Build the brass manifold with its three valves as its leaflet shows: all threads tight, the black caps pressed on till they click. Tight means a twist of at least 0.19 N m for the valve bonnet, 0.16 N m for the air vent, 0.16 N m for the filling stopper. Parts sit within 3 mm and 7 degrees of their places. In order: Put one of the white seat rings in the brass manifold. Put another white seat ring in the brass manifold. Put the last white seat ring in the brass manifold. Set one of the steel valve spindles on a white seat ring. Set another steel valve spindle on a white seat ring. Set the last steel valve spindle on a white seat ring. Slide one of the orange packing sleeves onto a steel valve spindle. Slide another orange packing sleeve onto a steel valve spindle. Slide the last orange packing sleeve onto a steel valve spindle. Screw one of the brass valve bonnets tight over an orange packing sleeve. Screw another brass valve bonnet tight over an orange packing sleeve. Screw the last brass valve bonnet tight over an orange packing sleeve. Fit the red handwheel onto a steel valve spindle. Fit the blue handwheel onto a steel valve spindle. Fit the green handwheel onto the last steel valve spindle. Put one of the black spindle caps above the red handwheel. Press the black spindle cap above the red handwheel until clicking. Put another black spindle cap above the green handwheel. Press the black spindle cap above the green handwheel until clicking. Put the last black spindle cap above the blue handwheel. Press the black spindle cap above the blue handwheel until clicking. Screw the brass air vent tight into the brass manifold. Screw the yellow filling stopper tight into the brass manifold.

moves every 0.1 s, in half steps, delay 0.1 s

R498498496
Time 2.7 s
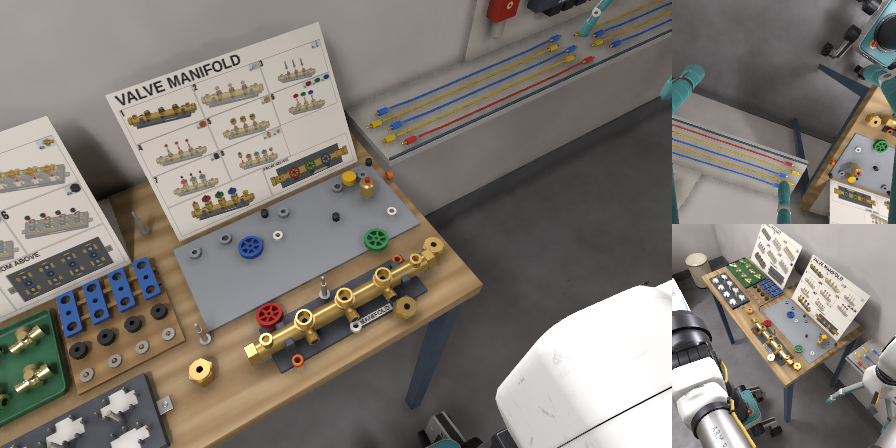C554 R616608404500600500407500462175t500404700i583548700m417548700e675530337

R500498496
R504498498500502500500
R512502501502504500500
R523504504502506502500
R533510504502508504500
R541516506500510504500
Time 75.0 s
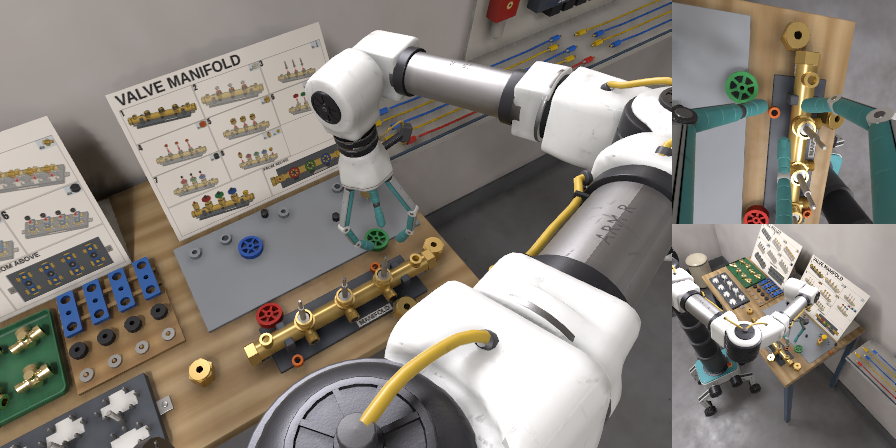C554 R515666363522597491515487402039t500476700i522513700m476514700e571575318

R483556494477436513500t500504500i496498500m505497500
R499564490483454510500t500504499i497498499m503498499
R507560489491474507500t500501500i498499500m501499500
R507550489
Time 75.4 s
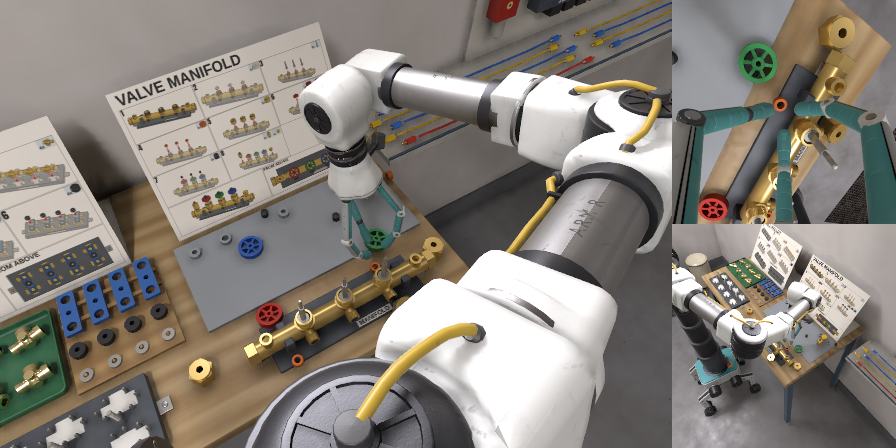C554 R512675362520597485548477415024t500482699i516509699m483510699e566578322

R503532492
hold
hold
hold
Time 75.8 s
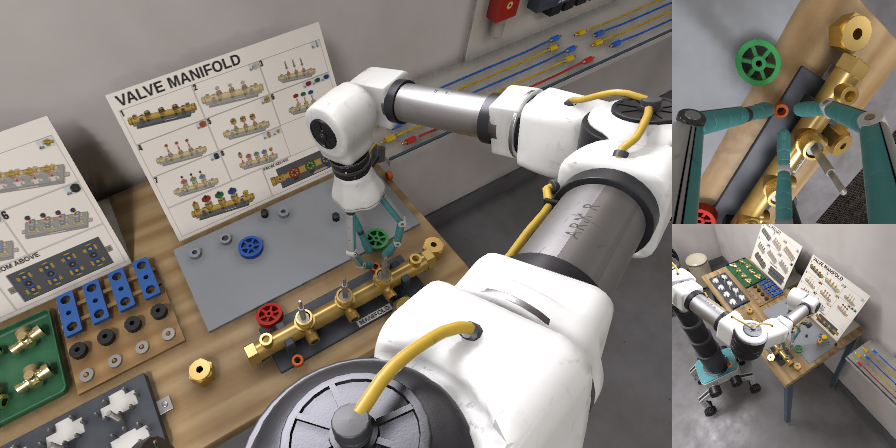C554 R513681361519597485551477417025t500481700i516510700m483509700e566580322

hold
R497510494
R497524490
R499536488
R501536490t500504500i497498500m503499500
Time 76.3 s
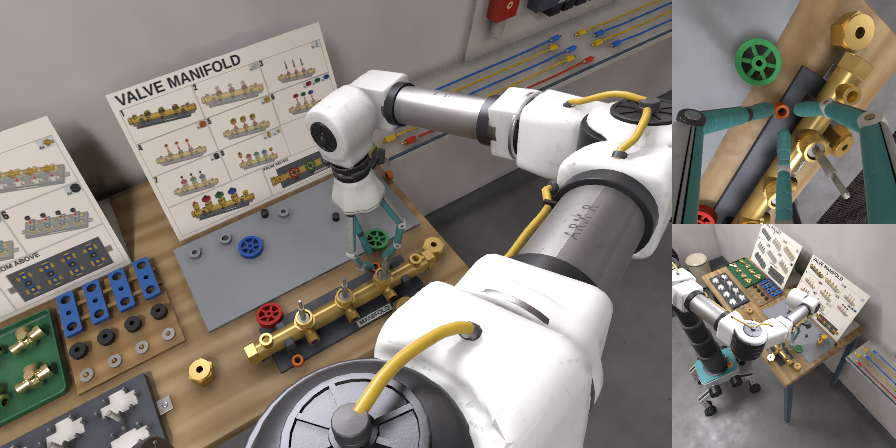C554 R512682361519597485551477417025t500481700i516510700m483509700e566581322

R503526492t500506500i495497500m505497500
R501514494t500506500i495497500
Rt500506500i495497500m505497500
Rt500503499i497498499m503498499
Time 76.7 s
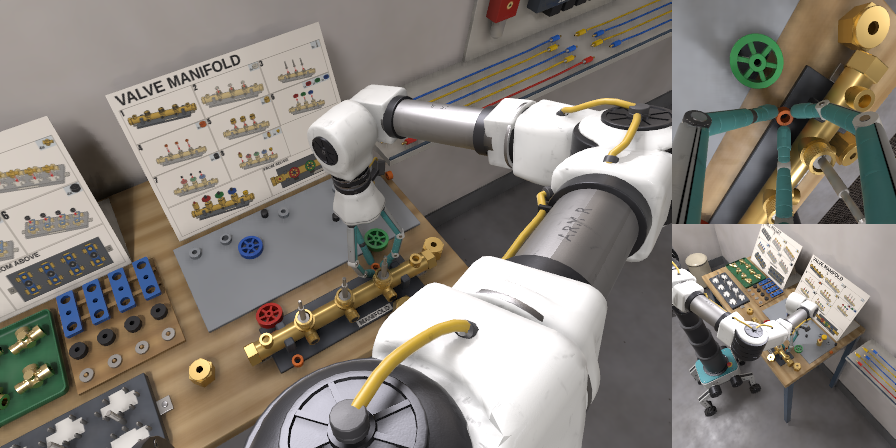C554 R513687360519597485551477417016t500486700i513507700m487508700e566583322

Rt500506497i491495496m509495496
Rt500510496i485492494m514492494
Rt500511496i485491494m515492494
hold
Rt500509497i490493497m513492495
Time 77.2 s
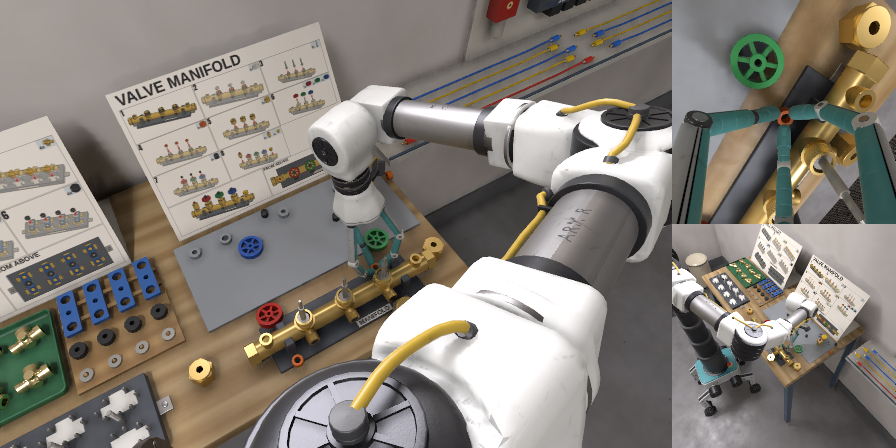C554 R513687360519597485551478417011t500489699i509506698m489507699e566583322

Rt500509497i489493496
hold
hold
R496486498
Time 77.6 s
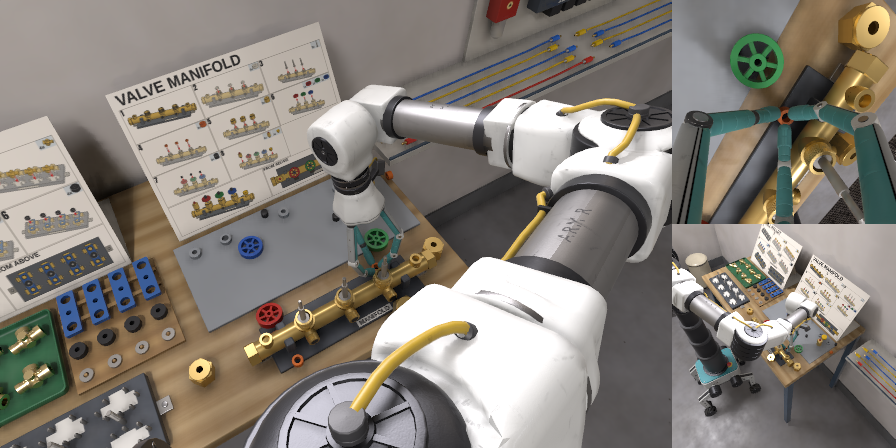C554 R513687360519597485551477417011t500489699i510506698m489507699e566583322

R492468503500498500500
R487436508500494500500
R483408508500484500500
R484390498500460500500
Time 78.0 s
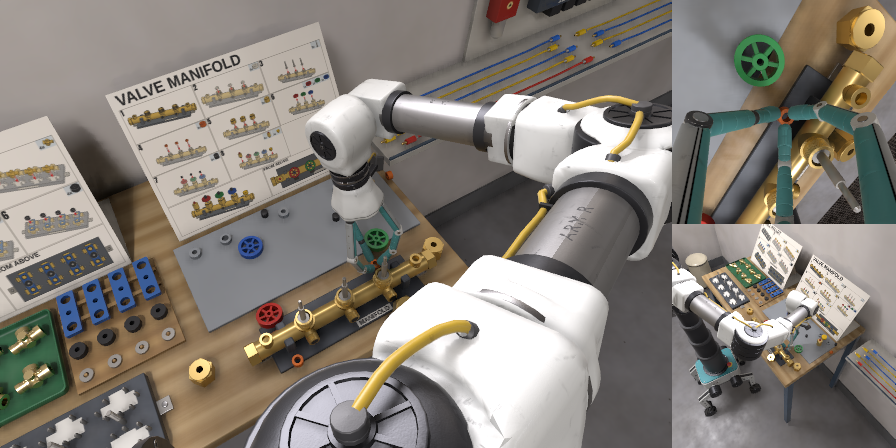C554 R512684361519597485552477418010t500489699i510506699m490507699e566582322

R488384485500434500500
R502388462500414500500t500506498i492495497m507494497
R516398444500406498500
R525416433500404498500
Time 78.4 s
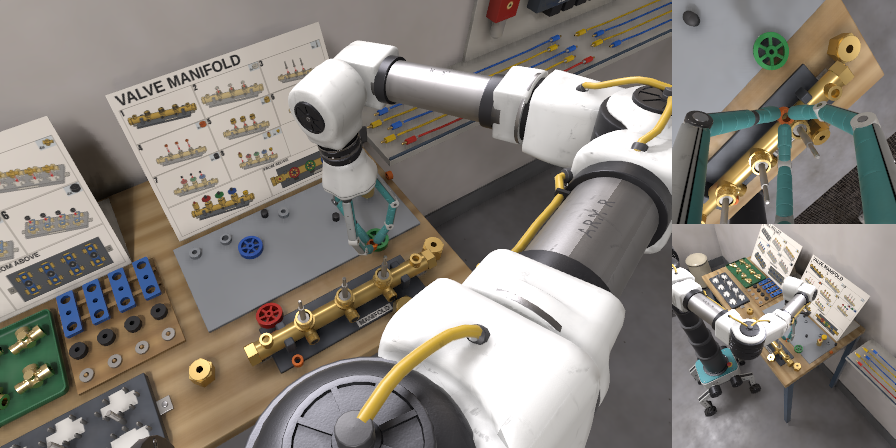C554 R510666360522597492574478436011t500489699i510506699m490507699e569576321

R527438433500410498500i492496497
R520472445498432500500
R512500464498460500500
R506512481
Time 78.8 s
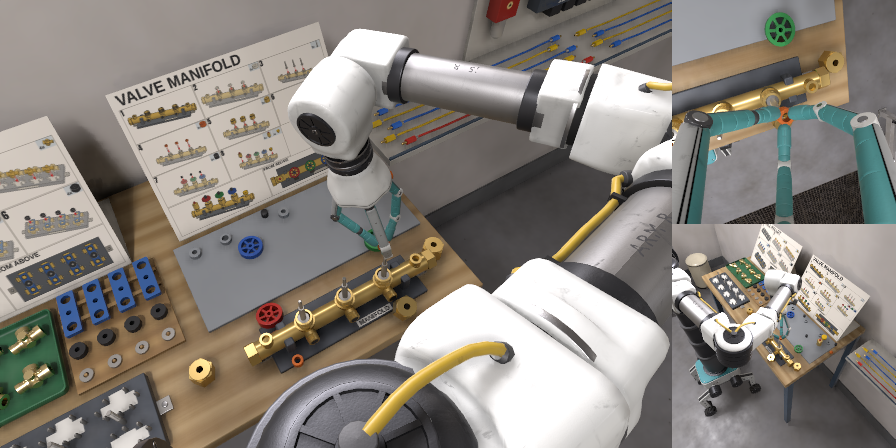C554 R515655351524597504595478479011t500489699i510506699m489507699e577570312

hold
hold
hold
hold
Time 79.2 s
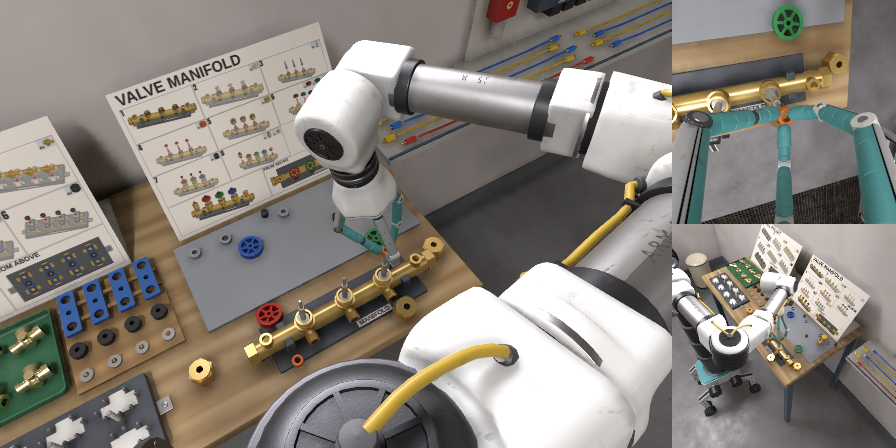C554 R515657349523597505597478486011t500489699i510506699m489507699e578570310

hold
R495498494509500495500
R493496491519500490500
R489496487529500487500
R489496487531500487500
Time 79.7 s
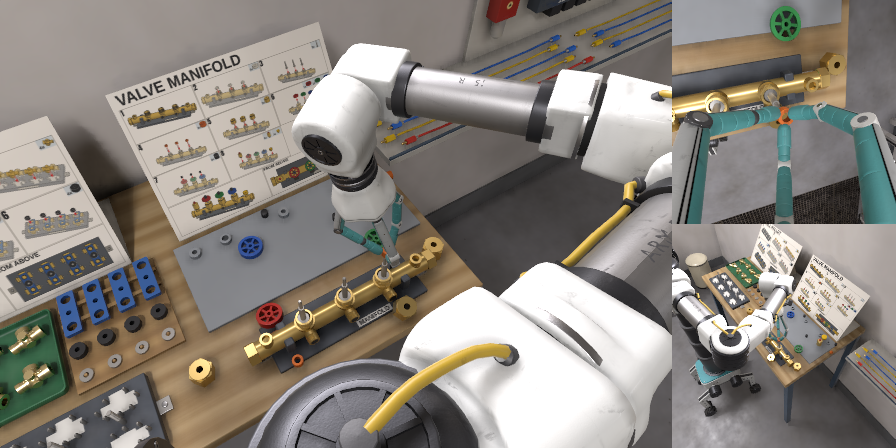C554 R515657349525596509596476485011t500489699i510506699m489507699e578571311

Ri493495497m508493497
R495498494513500494500
hold
hold
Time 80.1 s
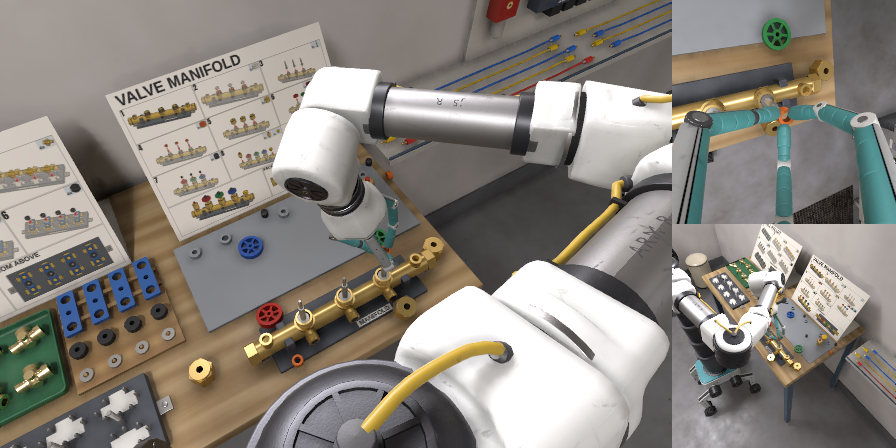C554 R515657349530593521595473482011t500489699i510506699m489506699e577572312

R498496496500500500500
hold
hold
hold
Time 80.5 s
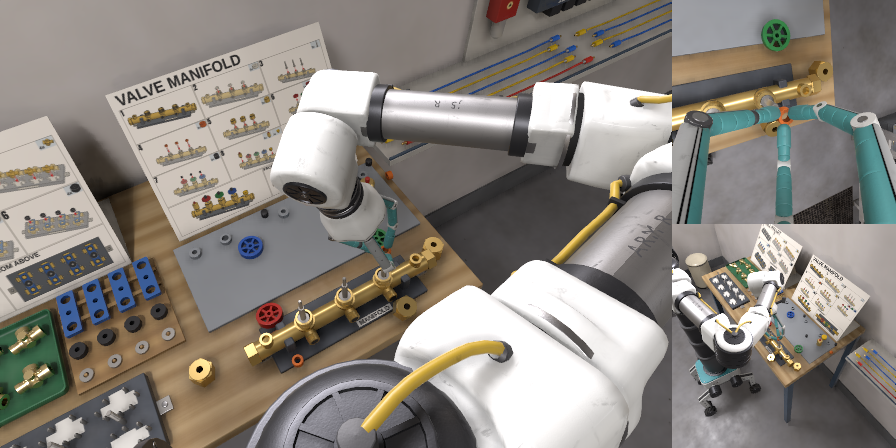C554 R514657349531593522595473482011t500489699i510506699m489506699e576572313

R500510498e506494495
R500522498
R500534498
R500540496
R500536496
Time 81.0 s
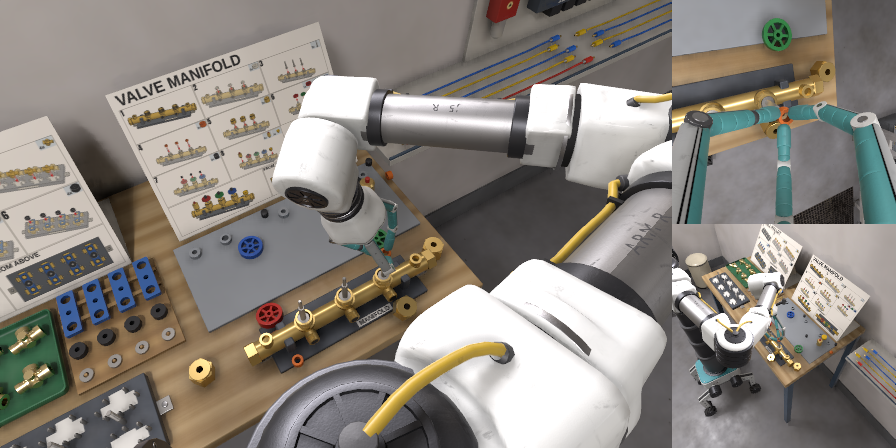C554 R515660349531593522595473482011t500489699i510506699m489506699e576572313

R500530496
R498526496
R498526496
R498534498
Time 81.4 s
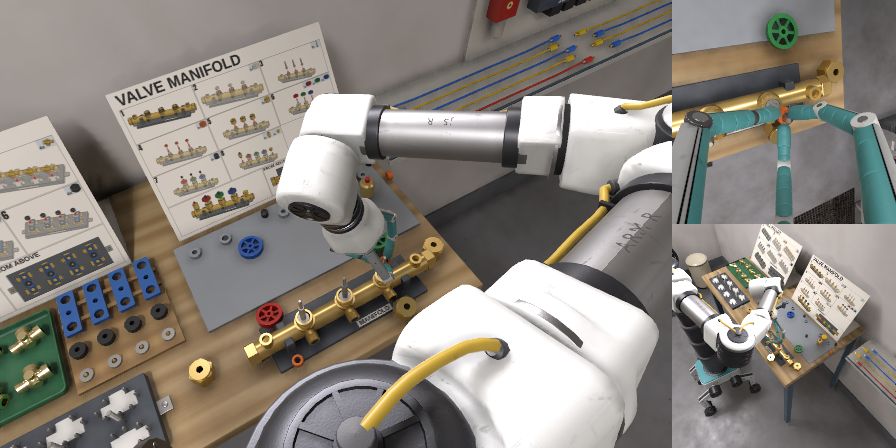C554 R515665349531593522595473482011t500489699i510506699m489506699e575573314

R498540498
R498538496
R498532496i491494496m509493496
R500522496t500505499i491496497
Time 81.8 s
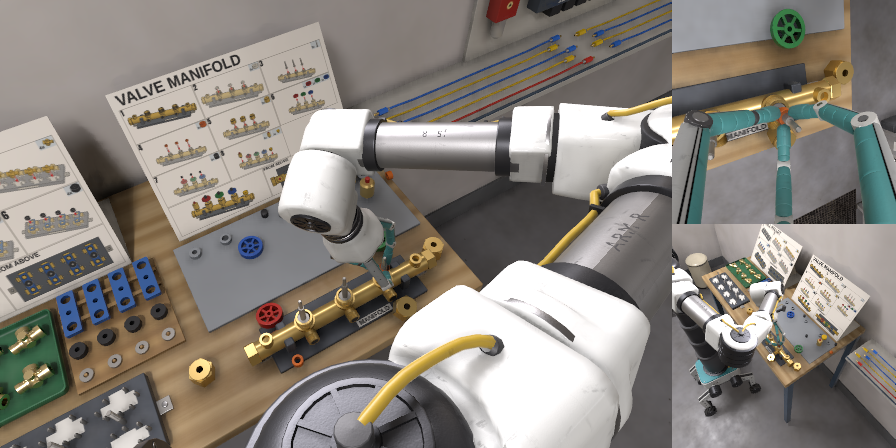C554 R515671349531593522594473482011t500490699i511505699m489506699e574575315

hold
Rt500506498i489497496m510494496
Rt500507498i487497496m511493496
Rt500508497i485496495m513493495
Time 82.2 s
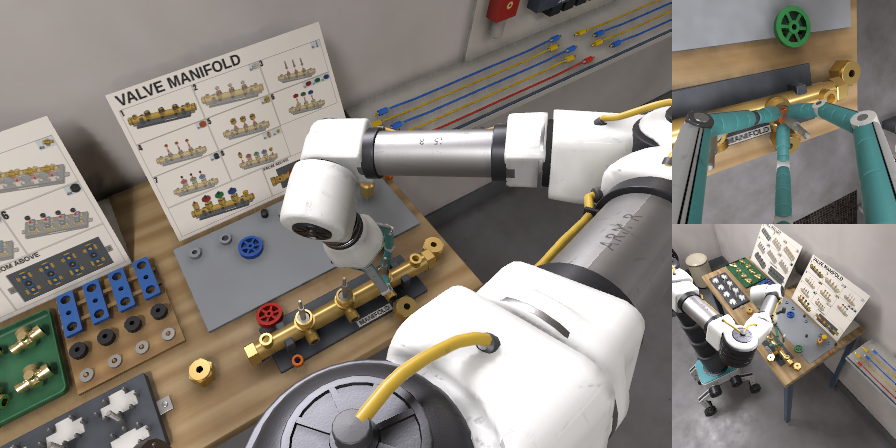C554 R515674349531593522595473482010t500490699i511504699m489505699e574576315

hold
Rt500504499i493498498m506496498
R500500496500502500500t500499500i500499500m500499500
R500500496502504500500t500498500i501500500m499500500
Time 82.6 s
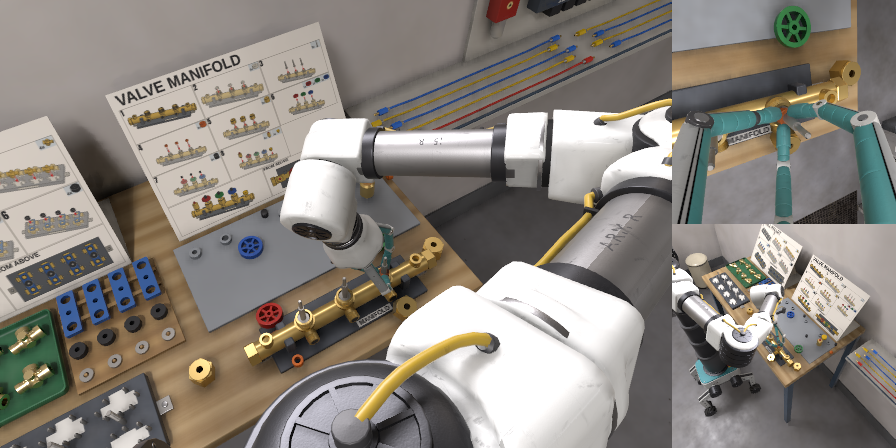C554 R514674349531593522595473482010t500490698i511504699m489506699e574576315

Rt500498500i501501500m499501500
R500490498t500498500i501502500m498501500
R500476498t500497500i502502500m497501500
R500450498t500492500i505505500m495503500
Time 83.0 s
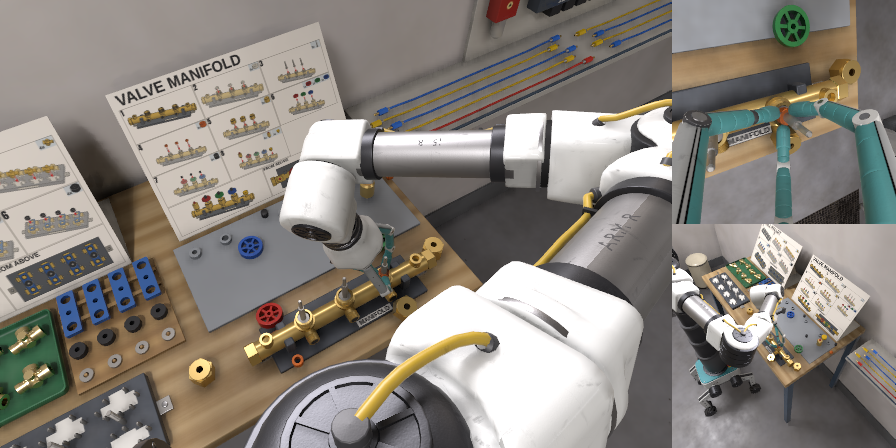C554 R515674348531593522594473480014t500488699i514505699m487507699e574576315

R498420498i504504500
R498402500t500495501m498502501
R498398504498502502500
R504420522499508506500t500497501i502502501m497502501
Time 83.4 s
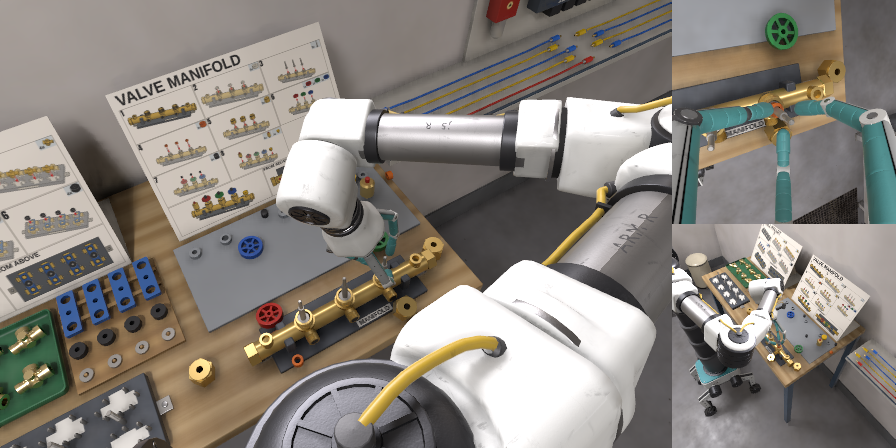C554 R515664349531593522594474480027t500480699i518509699m483509699e575573314

R507456547497514510500t500497500m497502500
R514494575497518512500i502502500
R517522601498520514500
R521540614496522517500e491502511
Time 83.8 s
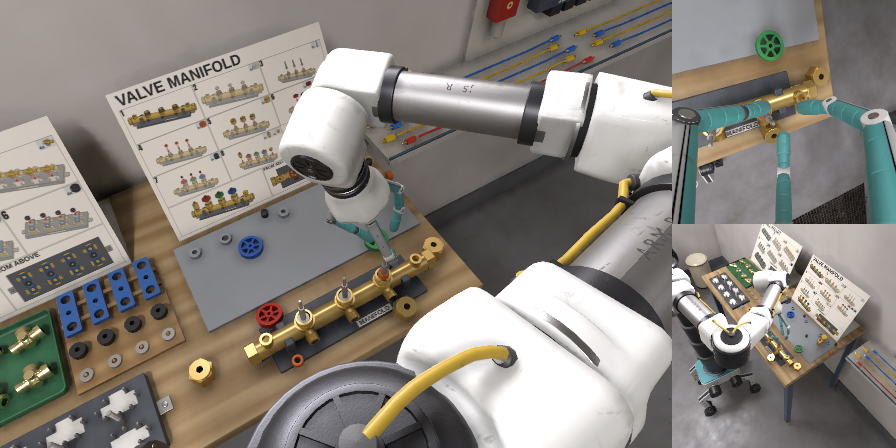C554 R516655355528594519594477475033t500477699i520511700m480511700e577570312

R522546622496522519500
R522550626496522519500
R522550626498522518500
R524552626498522518500
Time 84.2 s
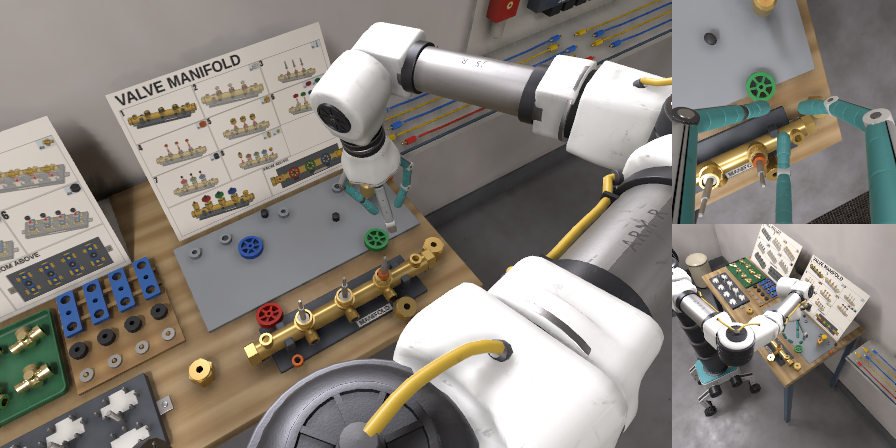C554 R518663374521597513592485464034t500477699i520512699m479511700e574572315

R524550626496522519500
R524550626496522519500
R522550626494522517500
R522550622494522517500
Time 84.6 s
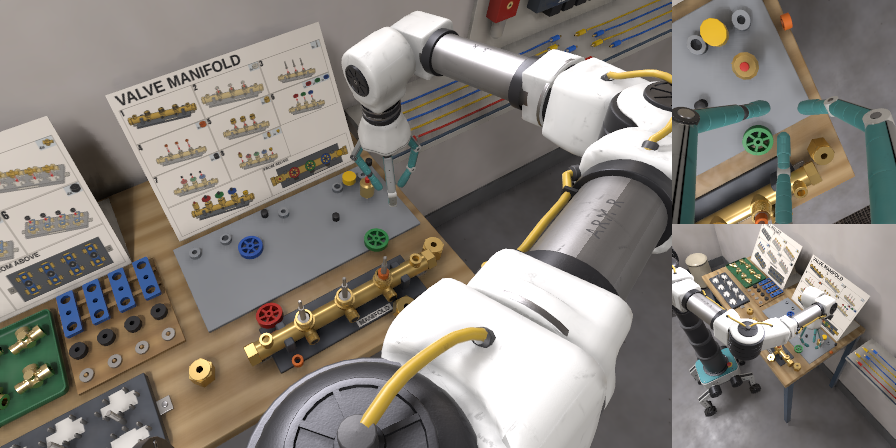C554 R522671394512599507588493453034t500477699i520512699m479511700e567576322

R521548616494522517500
R519540598496520515500
R514530573497516512500
R509518543499510508500
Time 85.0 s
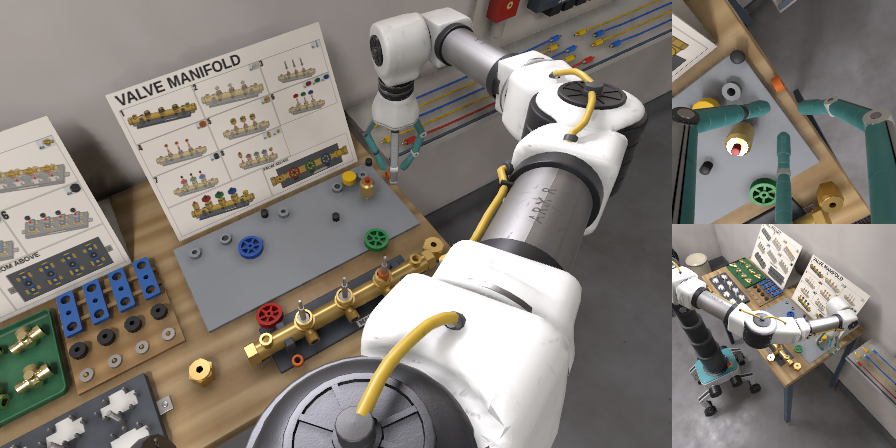C554 R525680413503600501582498443034t500477699i520512699m479511700e554583331

R502508522
hold
hold
R498496496
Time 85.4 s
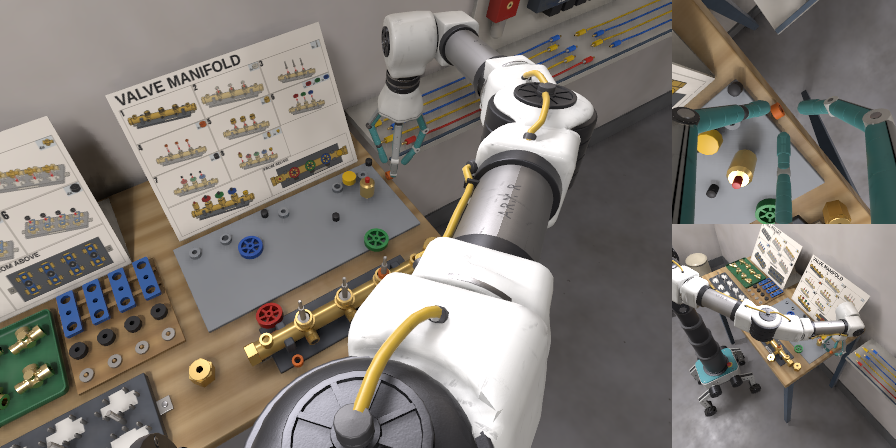C554 R526682419500600500579500439034t500477699i520512699m479511700e547586334

hold
R500498496
R498510498
R498524498500498500500
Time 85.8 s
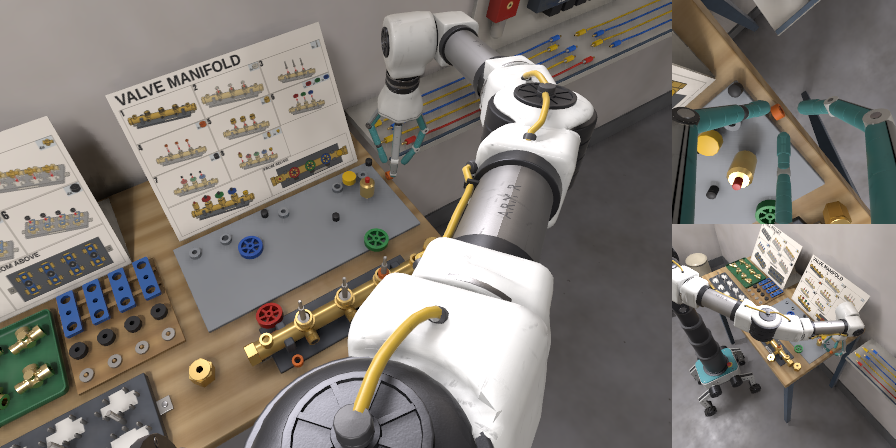C554 R526683419500600500579500439034t500477699i520512699m479511700e547586334

R496534498
R498536496t500503500i498499500m503499500
R500528496t500505500i496498500m505498500
Rt500505500i496498500m505498500
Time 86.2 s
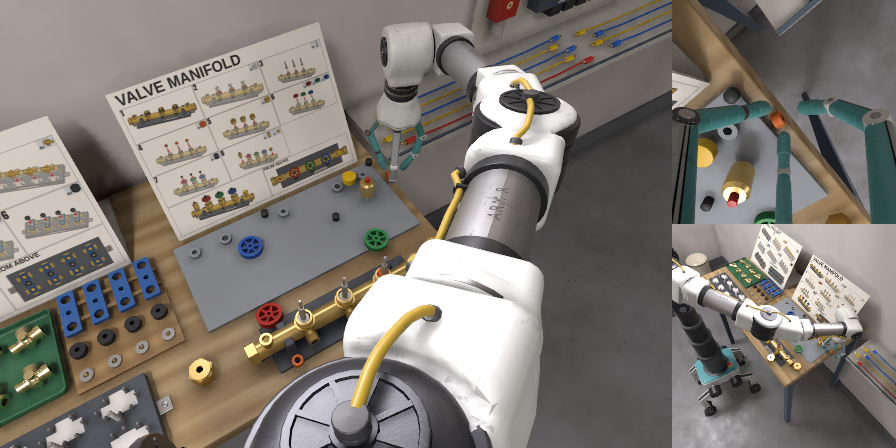C554 R526688420500600500580500440031t500478699i519511699m481511700e545588335

R498504496t500505500i496498500m505497500
Rt500505500i496498500m504497500
Rt500505500i496498500m504497500
Rt500499500i496498500m500499499
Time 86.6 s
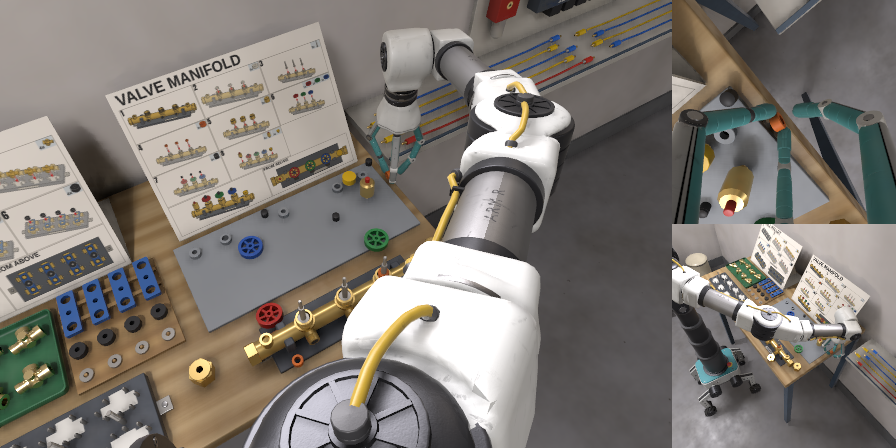C554 R526690420500600500580500440020t500484700i514508699m486509700e544589335

Ri496498500m500499499
Ri496497500
Ri496497500
Ri496497500
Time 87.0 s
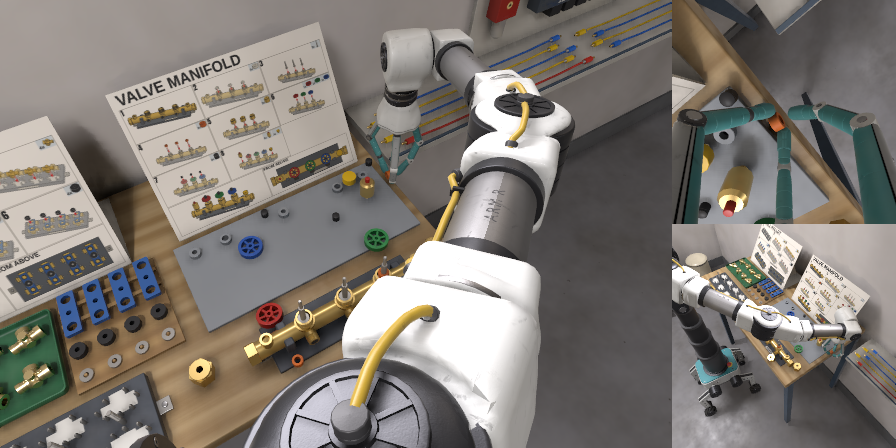C554 R526690420500600500580500440017t500482700i509505699m485509699e544589335

Ri496498500
Ri496498500
Ri496498500
Rt500505498i496498498m505497498
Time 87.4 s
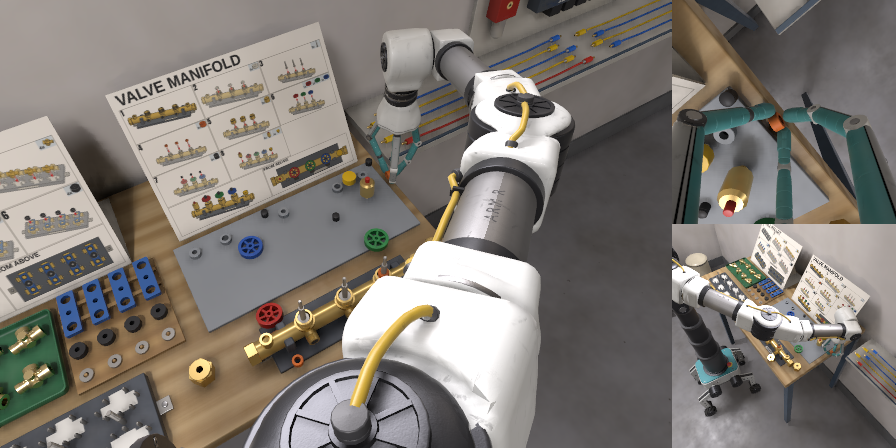C554 R526690420500600500580500440013t500482700i504503699m485509699e544589335

Rt500509497i493496496m510494496
Rt500511496i490494494m514491495
Ri492495496
Rm511490496
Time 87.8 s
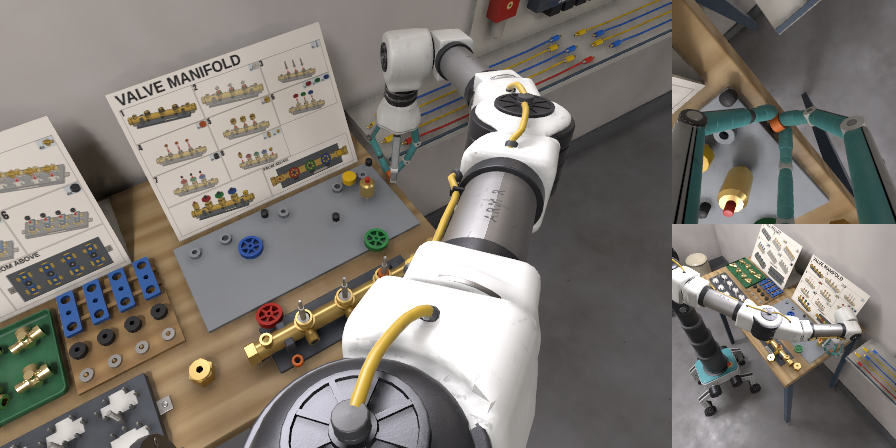C554 R526690420500600500580500440007t500485698i500500697m488509699e544589335

Rt500505499i497498499m506492497
R497494494m506491497
hold
Ri496499498
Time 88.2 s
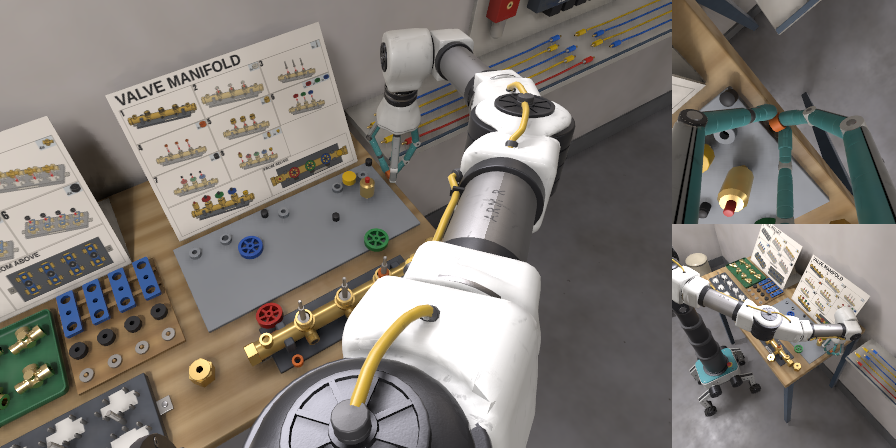C554 R526690420500600500580500440008t500485699i500500697m488508699e544589335

hold
hold
R499482494
R499468492502498498500
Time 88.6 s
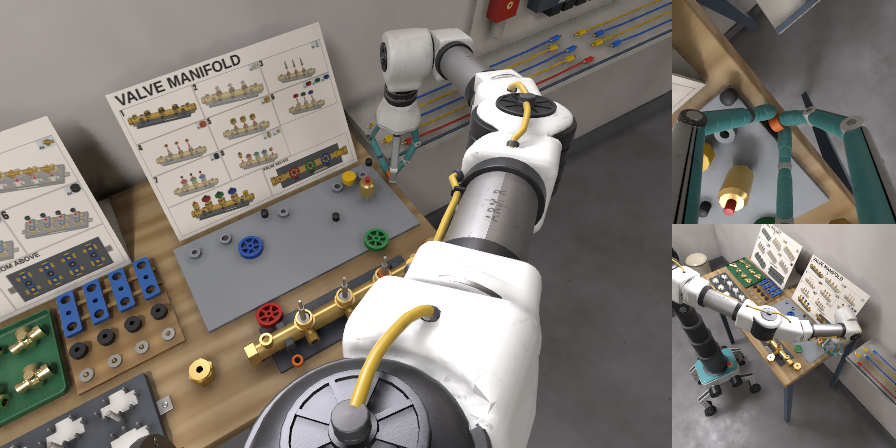C554 R526690419500600500580500440008t500484699i500500697m488508699e544589335

R496450480511492491500
R492440465520482482500
R488440445529474471500
R484448427536468462500
